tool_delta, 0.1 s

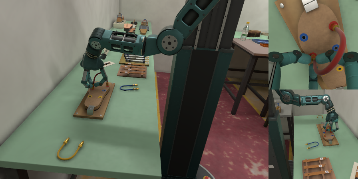R -166 411 797, -1 100 -2, 57 0 -82, 12, tips 0 -14 136, 13 7 136, -13 7 136. Base. Camera 458, 3 46 89, 100 -6 0

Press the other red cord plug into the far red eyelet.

R500500500500500500494t500504500i498499500m504498500 B500500500
